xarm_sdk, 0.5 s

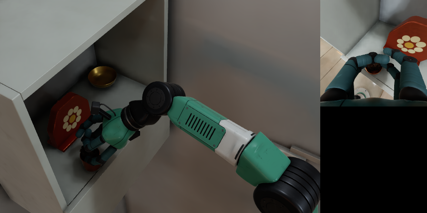R 449 442 1525, 14 75 -64, 98 -18 0, 0, tips 18 20 110, 18 30 147, -18 24 148, -18 -23 148. Camera -80 379 2221, 66 -16 -74, -23 -97 0
arm.set_servo_cartesian([449.5, 441.7, 1525.1, -179.9, -50.2, 79.3])
arm.set_gripper_position(0)
arm.move_thumb(18.4, 20.0, 109.8)
arm.move_index(18.4, 30.4, 146.6)
arm.move_middle(-18.4, 24.1, 147.8)
arm.move_ring(-18.4, -23.5, 147.5)

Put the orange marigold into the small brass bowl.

arm.set_servo_cartesian([496.0, 439.5, 1541.2, -179.8, -56.8, 62.3])
arm.set_gripper_position(296)
arm.move_thumb(18.4, -25.4, 145.6)
arm.move_index(18.4, 35.9, 146.8)
arm.move_middle(-18.4, 30.5, 147.2)
arm.move_ring(-18.4, -30.1, 147.0)
